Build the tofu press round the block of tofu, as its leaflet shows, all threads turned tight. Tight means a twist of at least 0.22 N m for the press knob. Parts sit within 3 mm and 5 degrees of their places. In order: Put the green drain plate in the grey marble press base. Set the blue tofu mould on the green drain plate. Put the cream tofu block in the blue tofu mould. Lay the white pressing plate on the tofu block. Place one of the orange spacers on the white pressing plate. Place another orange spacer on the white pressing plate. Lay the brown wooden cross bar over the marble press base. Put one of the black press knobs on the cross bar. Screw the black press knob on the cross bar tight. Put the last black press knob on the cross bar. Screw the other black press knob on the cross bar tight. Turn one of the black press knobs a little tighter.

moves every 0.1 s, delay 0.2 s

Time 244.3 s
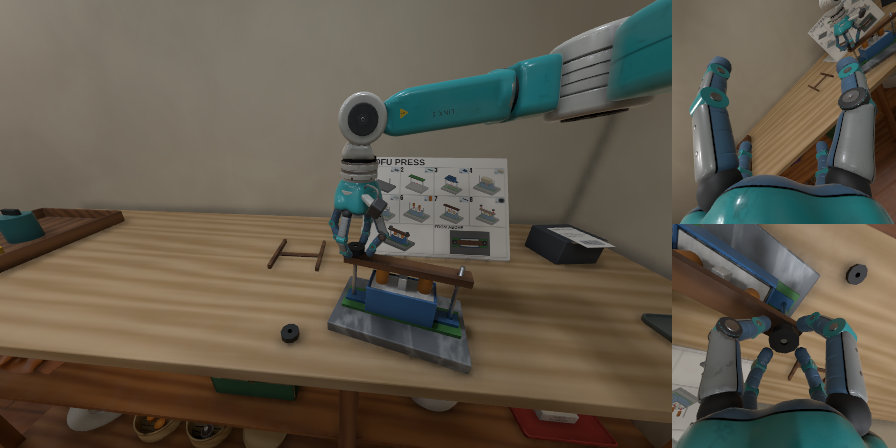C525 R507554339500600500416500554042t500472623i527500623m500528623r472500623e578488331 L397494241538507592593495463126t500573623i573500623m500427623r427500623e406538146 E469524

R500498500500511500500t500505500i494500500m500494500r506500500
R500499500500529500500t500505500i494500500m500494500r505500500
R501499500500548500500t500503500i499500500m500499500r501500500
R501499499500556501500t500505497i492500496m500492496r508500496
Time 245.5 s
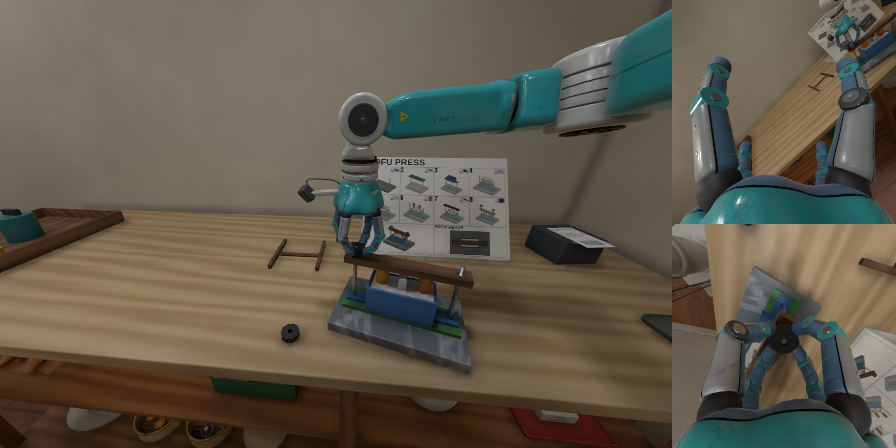C525 R507554339500600500575500566027t500479623i521500623m500520623r480500623e579494329 L397494241538507592593495463126t500573623i573500623m500427623r427500623e406538146 E469524

R501498500501557501500
R501499500501557501500
R501499500500558500500
R501499500500558500500
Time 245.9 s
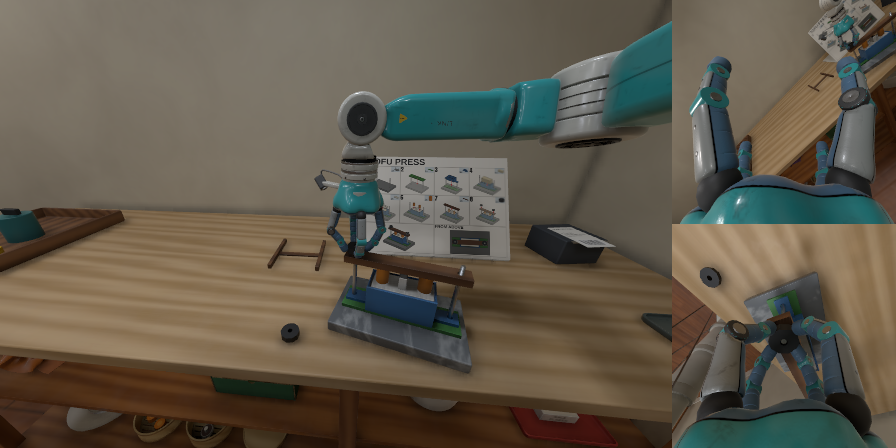C525 R507554339500600500599500487027t500480623i521500623m500520623r479500623e579497328 L397494241538507592593495463126t500573623i573500623m500427623r427500623e406538146 E469524

R501499500500557500500
R501499500500557500500
R501499500501557500500
R501499500501557500500
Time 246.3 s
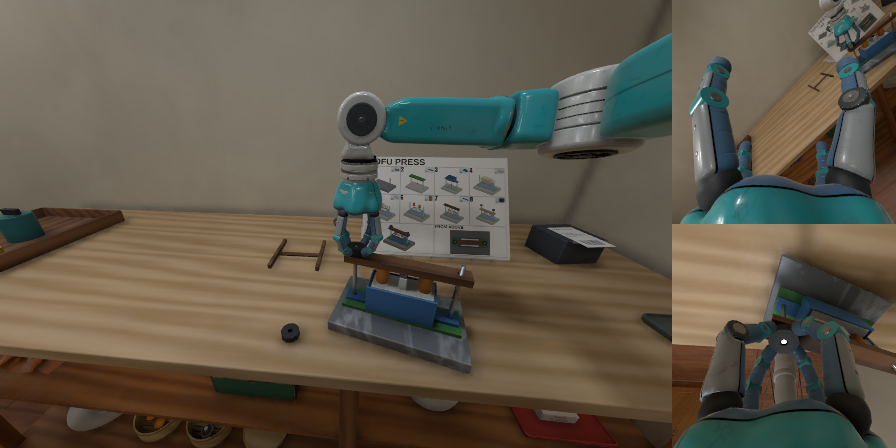C525 R507554339500600500554500416027t500480623i521500623m500520623r479500623e579501327 L397494241538507592593495463126t500573623i573500623m500427623r427500623e406538146 E469524

R501499500500557500500
R501499500500557500500
R501499499500557500500
R502499499500557500500
